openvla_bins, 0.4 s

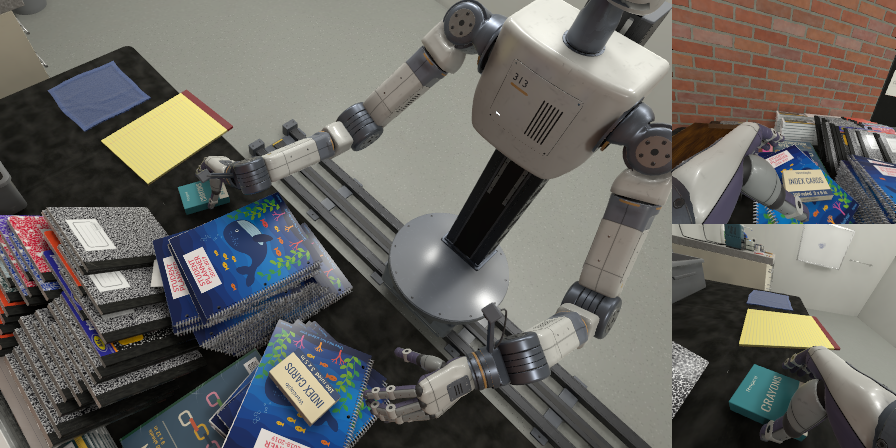R -336 -93 1196, -50 53 68, -39 -85 37, 86, tips 15 -4 124, 21 96 127, 4 98 125, -12 98 122, -28 98 106. L 88 256 788, -79 2 61, 53 -46 71, 96, tips 15 9 124, 21 -102 125, 4 -102 125, -13 -103 122, -28 -100 105. Base. Camera 1030, 8 -52 -85

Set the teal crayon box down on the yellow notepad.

120 137 137 128 128 128 186 128 129 128 128 125 129 128 124 128 128 123 128 128 127 128 128 128 128 128 128 128 255 128 128 128 128 128 128 128 128 128 128 128 128 128 128 128 128 128 128
